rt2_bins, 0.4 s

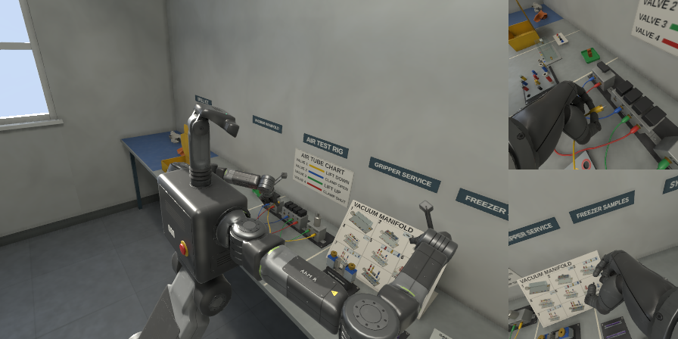R 514 -445 370, 39 67 -64, 87 -49 1, 8, tips 17 31 106, 18 64 108, 6 43 74, -10 41 66, -21 39 59. L 525 238 144, 41 -22 -88, -24 -96 13, 0, tips 18 -36 106, 19 -56 108, 7 -45 63, -11 -43 56, -22 -42 51. Base. Camera -345 -702 924, 55 72 -41, 80 -60 3

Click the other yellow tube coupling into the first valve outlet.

0 128 128 128 128 128 128 235 128 128 128 128 128 128 128 128 128 128 128 128 128 128 128 150 142 67 125 129 168 255 128 127 126 128 129 126 128 128 128 128 128 128 128 128 128 128 128 128
